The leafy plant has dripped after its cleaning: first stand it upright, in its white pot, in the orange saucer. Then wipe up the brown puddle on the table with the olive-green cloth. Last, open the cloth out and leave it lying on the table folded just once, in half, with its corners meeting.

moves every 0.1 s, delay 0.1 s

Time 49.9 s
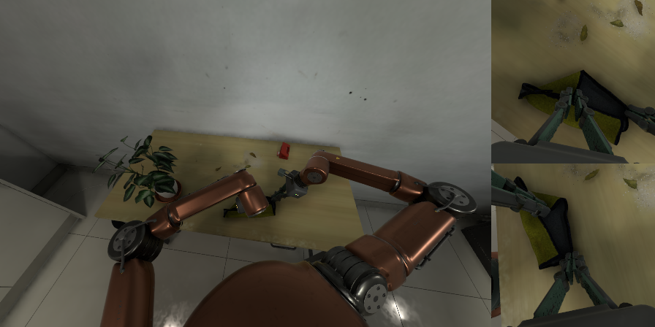C553 R535679336459591504510500600002e642614301 L499678327490593536596500527007e424625275

L500501500500500500495
hold
hold
hold
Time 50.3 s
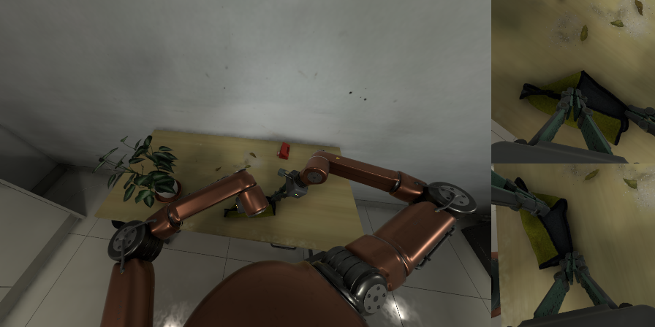C553 R535679336459591504510500600002e642614301 L499678327490593536596500527003e424625275

hold
hold
hold
hold
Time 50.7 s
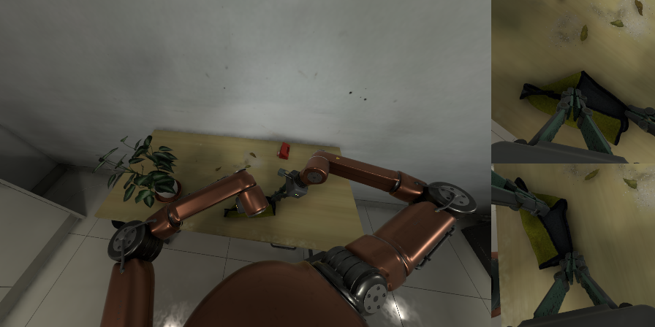C553 R535679336459591504510500600002e642614301 L499678327490593536596500527003e424625275

hold
R500498499 L499494500500505501500
R500493499501499499500 L498487499500510502500
R499488498501498500500 L497481499500514503500
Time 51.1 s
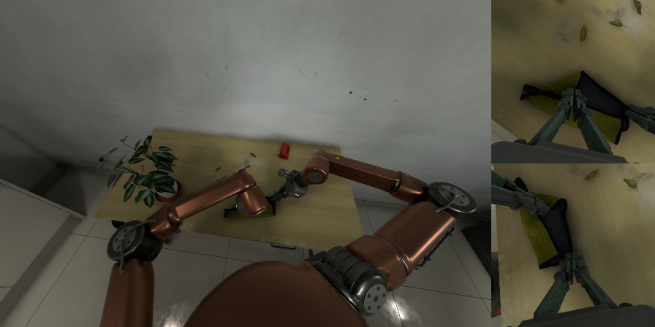C553 R535678335459591504509500600002e642614300 L499677327490593536597501524003e424625274

R499484497501498500500 L497480498500515503500
R499483497501498500500 L497479498500516504500
R499483497501498500500 L497480498500517504500
R499482496501498500500 L497479497500518504500
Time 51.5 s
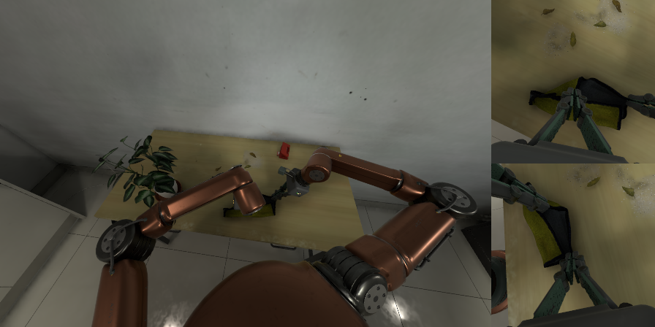C553 R534673335459591504507498600002e642614300 L498670326494592538600505505003e421620274

R500481495502498500500 L498478496500519504500
R500480494502498500500 L499477496500519504500
R501480494502498500500 L500478496500518504500
R501486496 L500485497500512503500
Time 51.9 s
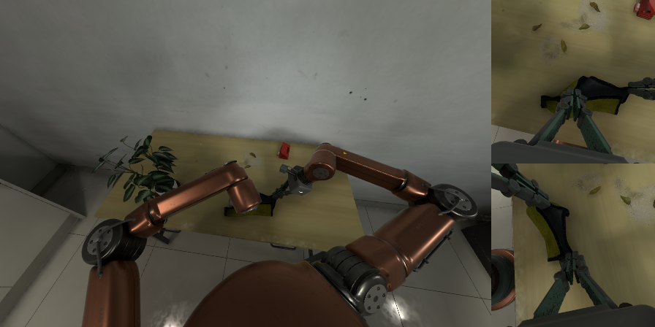C553 R534666333459591505505496600002e643614300 L497662325498592539598510482003e417614273

L500493498
hold
R499500500500499500500
hold
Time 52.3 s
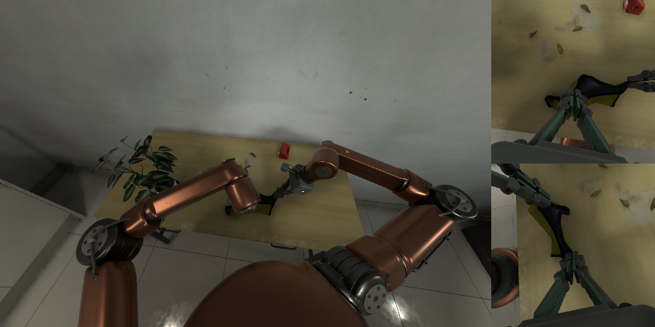C553 R535663332459591505504496600002e643615299 L497660325499592539596512474003e416612272

L500500499500501500500
hold
hold
hold
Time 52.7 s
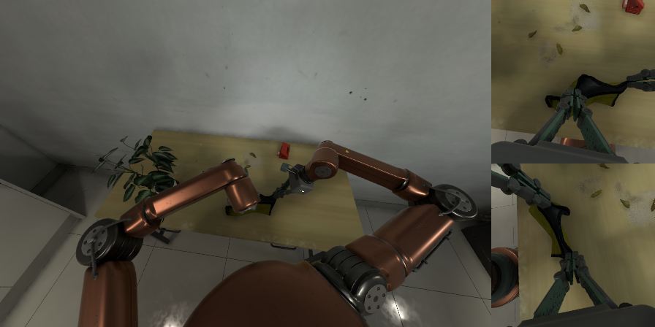C553 R535663332459591505503496600002e643615300 L498660325499592539596512474003e416612272

L499500500500500500532
hold
hold
hold
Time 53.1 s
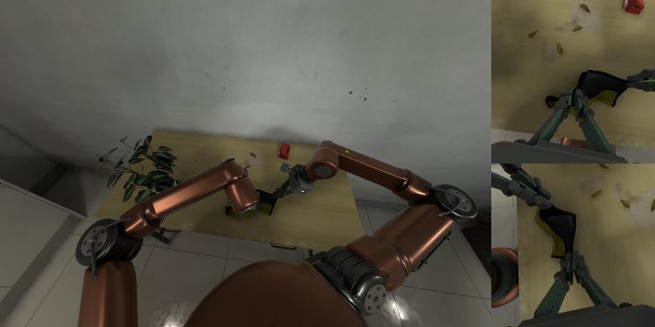C553 R535663332459591505503496600002e643615300 L497660325499592539596512474012e416612272

hold
hold
hold
hold
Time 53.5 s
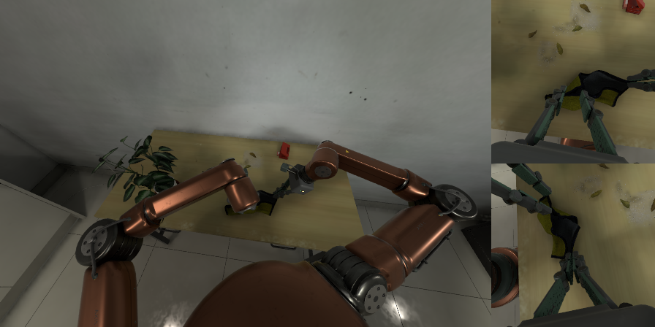C553 R535663332459591505503496600002e643615300 L497660325499592539596512474035e416612272

R500498499 L500499499
R499489499500500499500 L498495495502503498500
R497478498500501497500 L494491490503506497505
R494464497499502495500e489476519 L489485483505510494500
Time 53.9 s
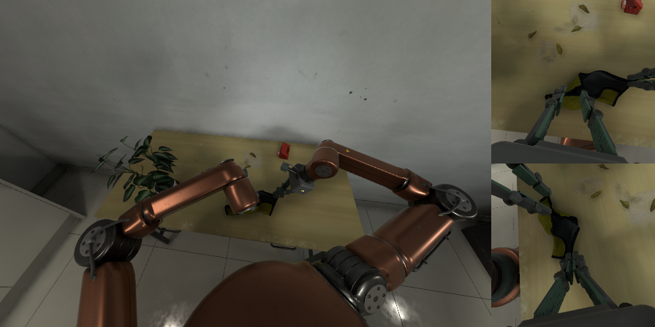C553 R534661332459591505503496600002e642614300 L497659324501592540595511472035e415612272

R492455495498502494500e484470524 L486481478506514493500
R491450495498502494500e482468525 L484481474507516492500
R490449494499502494500e479468525 L483484473507517491500
R489449494499503494500e477466524 L482488472507517491500
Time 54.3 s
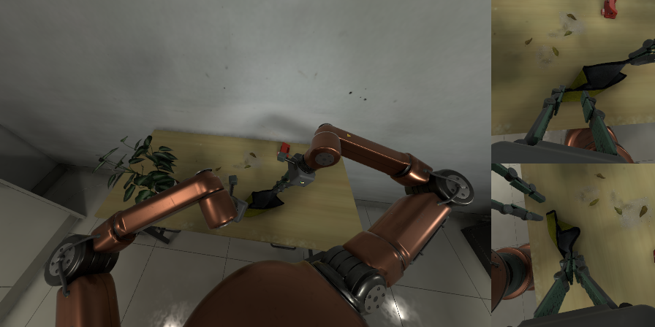C553 R532646331466594504506497600002e637605308 L492653316516587546590506457040e402614264

R487450493499503494500e476464522 L481490472507517491500
R485452492498502495500 L481491471507517491500
R484455490498502495500 L482492472507518491500
R483457490499502495500 L482493472507518491500
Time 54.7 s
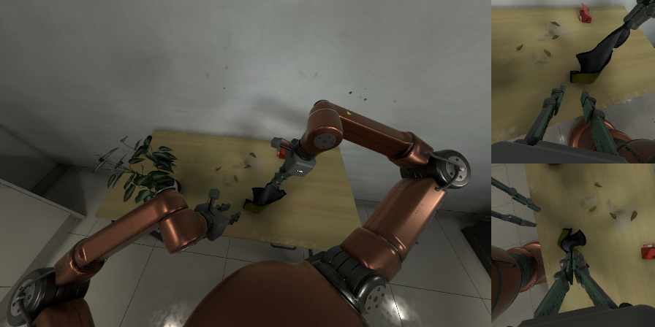C553 R527628328473596504509498600002e629593316 L485649306536580548579501439040e386622248

R482458490499502495500 L482493472507517491500
R481458489499502495500 L482492472507517491500
R481459489499502495500 L483492473507516491500
R483464490499502496500 L485493478506514493500
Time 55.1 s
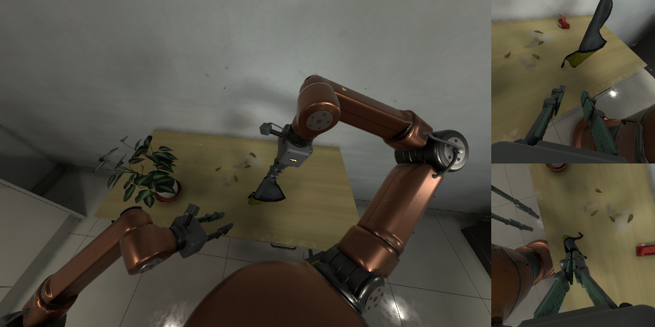C553 R521612325479598503511500599002e618579321 L479646296554571545564500423040e375632228

R487471492499501497500 L489495482504511494500
R493482495 L494497490
L498499496501503498500
hold
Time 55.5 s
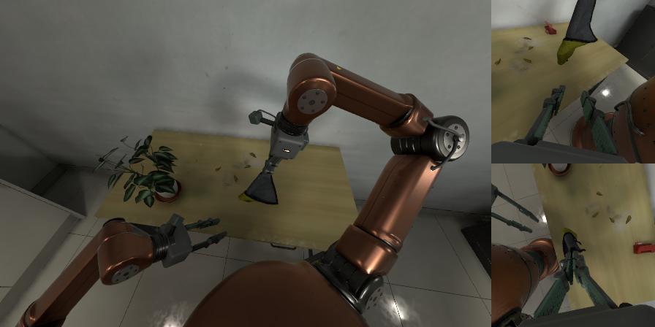C553 R516603322483598502512500599002e609570322 L475644290564564541554500416040e372640214

hold
hold
hold
R500500500500501500500
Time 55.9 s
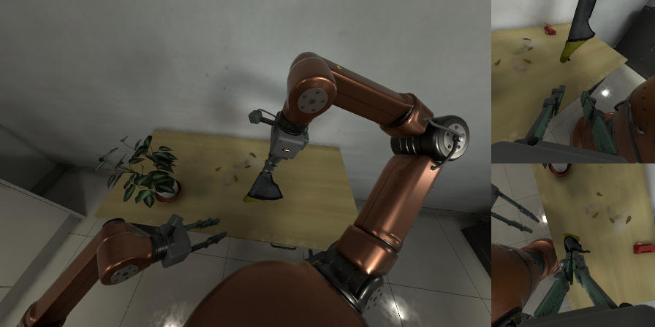C553 R516602322482598502512500599002e609570322 L475644290565564541554500416040e372640214

hold
hold
hold
hold
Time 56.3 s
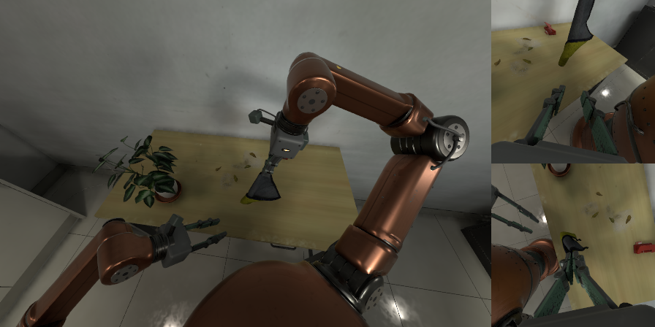C553 R516603322482598502513500599002e609570322 L475644290565564541554500416040e372640214

hold
hold
hold
hold
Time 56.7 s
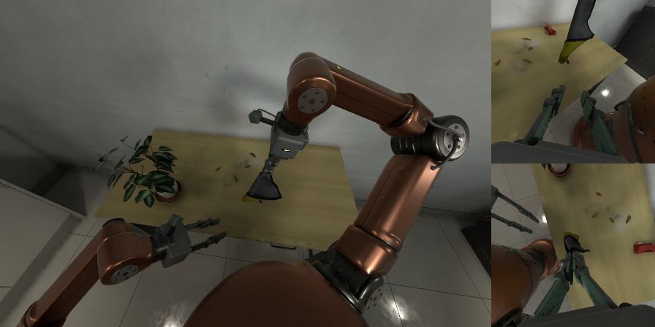C553 R516603322482598502513500599002e609570322 L475644290565564541554500416040e372640214

hold
hold
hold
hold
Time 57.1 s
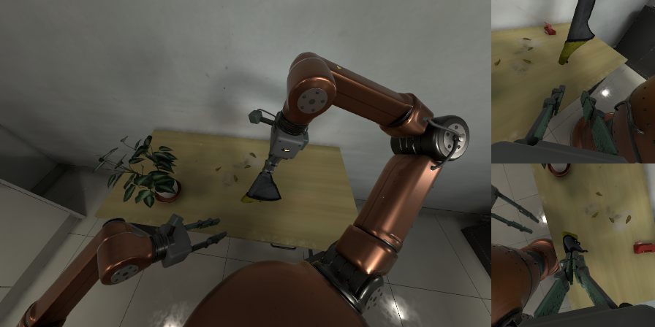C553 R516603322482598502513500599002e609570322 L475644290565564541554500416040e372640214

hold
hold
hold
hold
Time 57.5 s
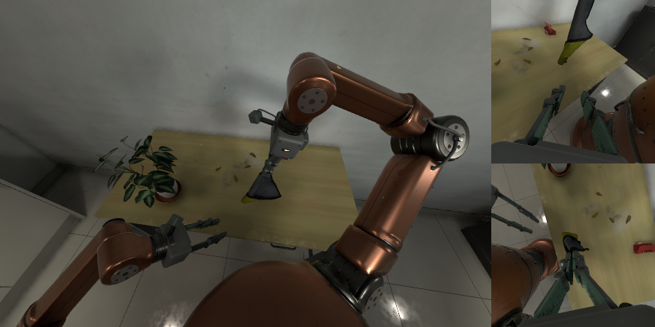C553 R516603322482598502513500599002e609570322 L475644290565564541554500416040e372640214

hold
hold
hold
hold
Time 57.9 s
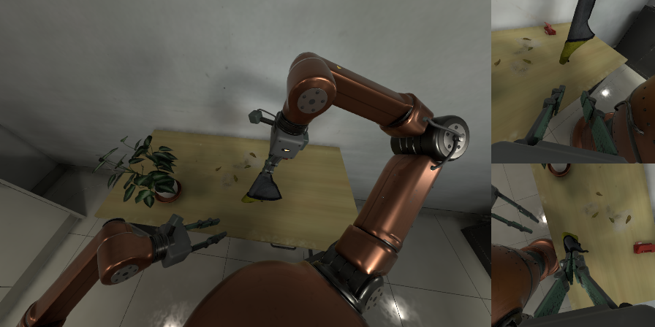C553 R516603322482598502513500599002e609570322 L475644290565564541554500416040e372640214

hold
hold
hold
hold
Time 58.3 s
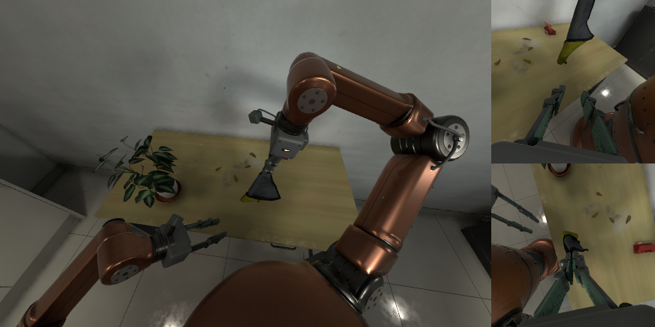C553 R516603322482598502513500599002e609570322 L475644290565564541554500416040e372640214

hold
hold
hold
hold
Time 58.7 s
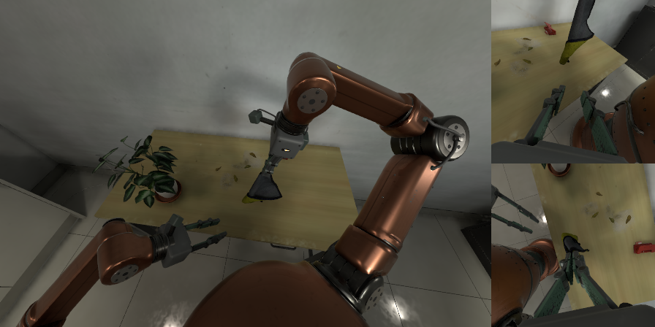C553 R516603322482598502513500599002e609570322 L475644290565564541554500416040e372640214

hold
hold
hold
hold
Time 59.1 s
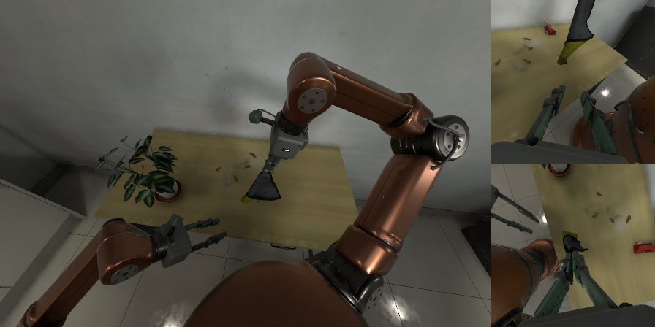C553 R516603322482598502513500599002e609570322 L475644290565564541554500416040e372640214

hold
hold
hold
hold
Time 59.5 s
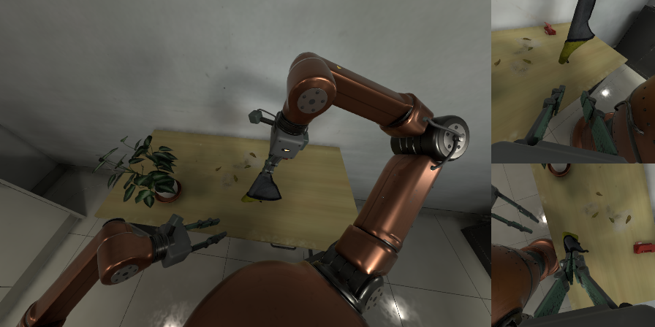C553 R516603322482598502513500599002e609570322 L475644290565564541554500416040e372640214

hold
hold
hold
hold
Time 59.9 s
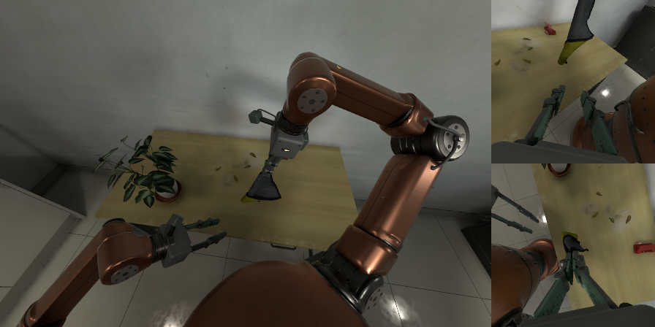C553 R516603322482598502513500599002e609570322 L475644290565564541554500416040e372640214

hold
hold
R501503498500493501500
R502507496500485502500 L500500500500500501497
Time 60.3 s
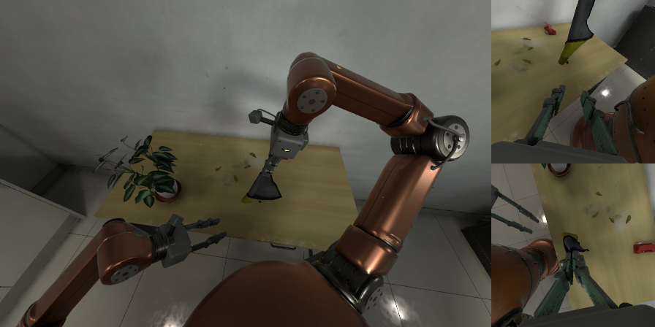C553 R516603322482598502513500599002e609570322 L475644290565564541554500416040e372640214

R503511495500480502500
R503512495500479502500
R503513495500479502500 L500500500
R502514495499478502500 L500500501
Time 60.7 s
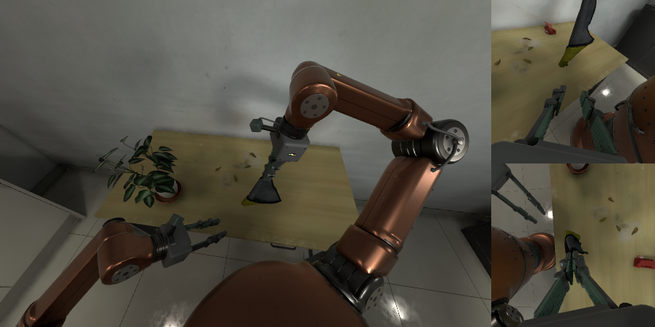C553 R517607321480598498489500599002e611572322 L475645290564565541554500416037e371640214

R502515496499478503500 L501500501500501501500
R503516497499479503500 L501501502
R504516497499481503500 L501501502500501501500
R506516499499483503500 L502500503500501502500
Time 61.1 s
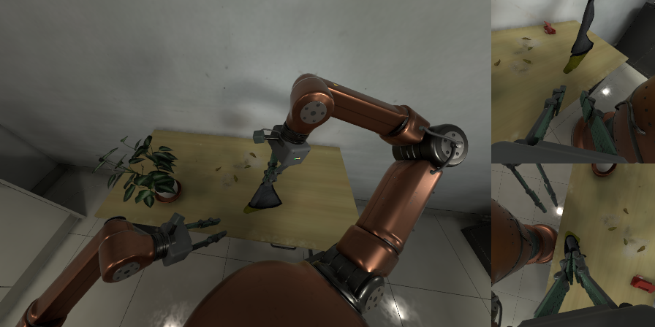C553 R518612319478597491463500593002e614576322 L475645291564565541553501415037e372640215

R515517507499487503500 L503500505500502504500
R526518516498490504500 L506500509499503505500
R538519525498492504500 L508500514499504506500
R545521530497492503500e532534482 L510500517500504506500
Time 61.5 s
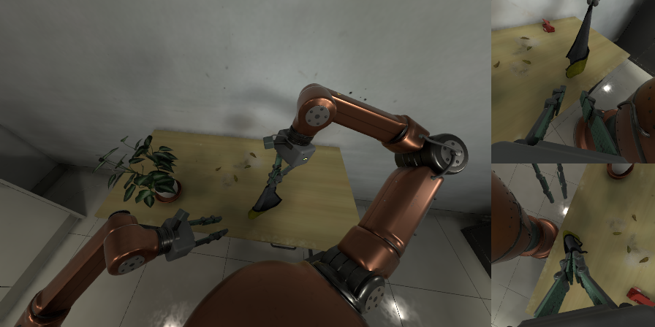C553 R524619323476596485449500586002e620583320 L477645293562568539550503414037e373638219

R548523533498492503500e530532479 L511501520500504506500
R548526532498493503500 L512501521500504506500
R545530530499497503500 L514501525500505509500
R542534527499502502500 L516502530500507511500
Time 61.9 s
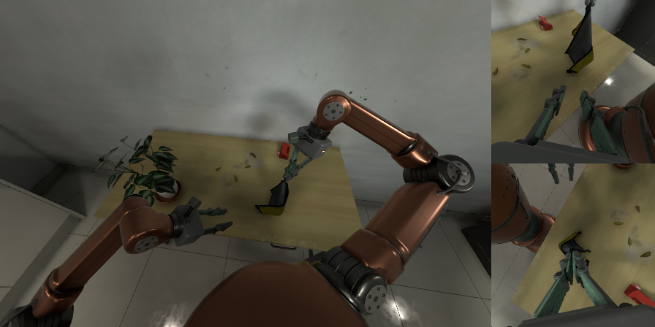C553 R541627334472594480441500581002e632595313 L481645300559573535545506411037e377634230

R540540525499507501500 L519503536500508513500
R539544524499509501500e520526474 L521505540499508514500
R536546521499510502500e518523473 L522506541500508514500
R532544519499510502500 L521508539500508514497
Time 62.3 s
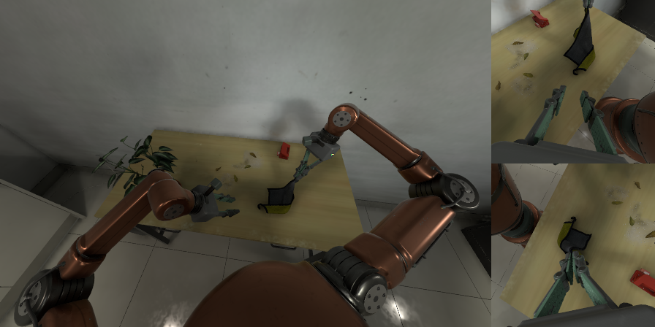C553 R556642344468593480448500585002e640606305 L488647314549582528534511407037e386626247

R526540515500512502500 L519509536500508512500
R522537513500514501500 L517510533500507511500
R519534511500516501500 L515513530500506510500
R517531509500516500500 L514515527501506510500
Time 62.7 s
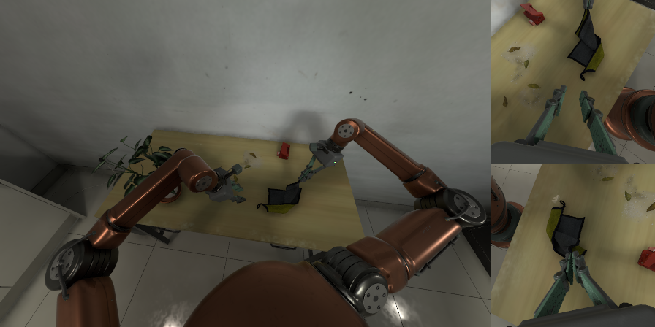C553 R565657349463592484461500592002e645614296 L495650327539589523523515404034e400618262

R514529507500516500500 L513518525501506510500
R511526505501514500500 L512517522501505509500
R507517503501510501500 L508512514501503506500
L503505506
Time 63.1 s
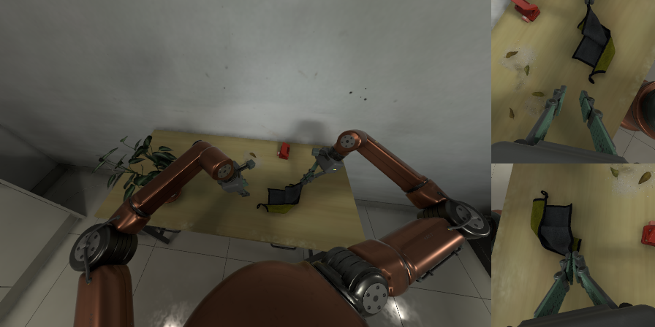C553 R570668352460591492479500598002e647619289 L499657336529593520514517402034e412614270

hold
hold
L500500500500500500500
hold
